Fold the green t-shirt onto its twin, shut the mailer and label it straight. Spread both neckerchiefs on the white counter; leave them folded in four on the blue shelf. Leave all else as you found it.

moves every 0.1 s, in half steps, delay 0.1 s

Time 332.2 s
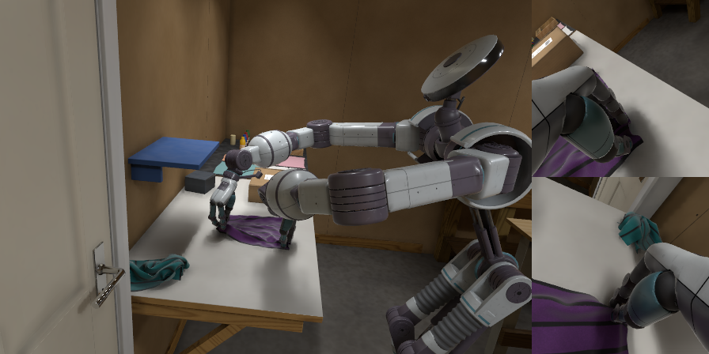C518 R470654568500600499447499415000t521546655i531563655m505558653e567581663 L530660555500600500465500406017t522462653i530424655m506425655e554567434

Lt500496500i500505500m500505500
Lt499496500i500505500m500505500
Lt499495500i500505500m500505500
Lt500495500i500505500m500505500
Lt500495500i500505500m500505500
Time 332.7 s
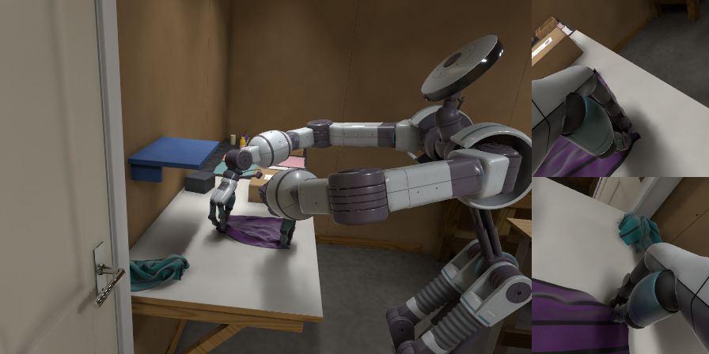C518 R470654568500600499447499415000t521546655i531563655m505558653e567581663 L530660555500600500465500406004t521457653i529432655m506433655e554567434

L500506500500502500500t500494500i500505500m500505500
Lt500494500i500506500m500505500
Lt500496499i500503499m500502499
Lt501484495i500511496m500506497
Lt503473490i499518493m500509496
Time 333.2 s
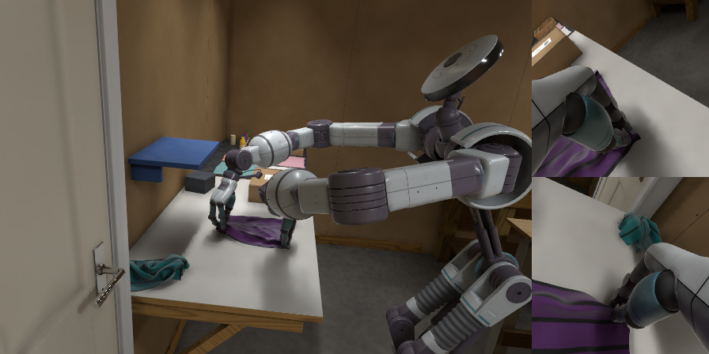C518 R470654568500600499447499415000t521546655i531563655m505558653e567581663 L530660555500600499464499407000t521455654i530437655m506438655e554567434

Lt504465486i499521491m501510495
hold
hold
Li500522490
L498506500
Lm500509495
